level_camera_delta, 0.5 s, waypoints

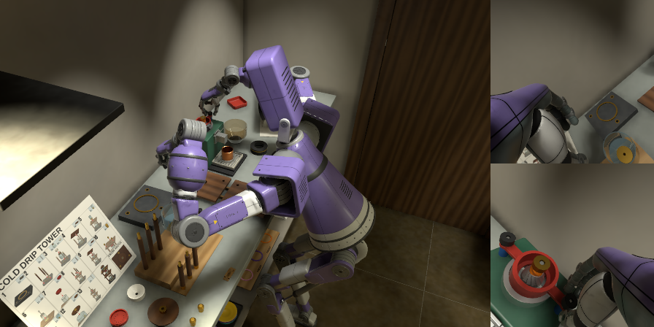R -155 1100 1709, 1 100 0, -98 1 18, 25, tips 15 27 124, 24 67 126, 6 67 125, -10 40 66. L -232 929 1109, 0 100 0, 85 0 -52, 43, tips 15 -18 124, 24 -75 126, 6 -76 125, -10 -40 66. Base. Camera 1313, 0 64 77, 100 -1 0

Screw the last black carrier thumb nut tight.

R499500501499392500501t500500500i500500500m500500500r500500500 L500500500500500500499t500499500i500501500r500500500 B500500500
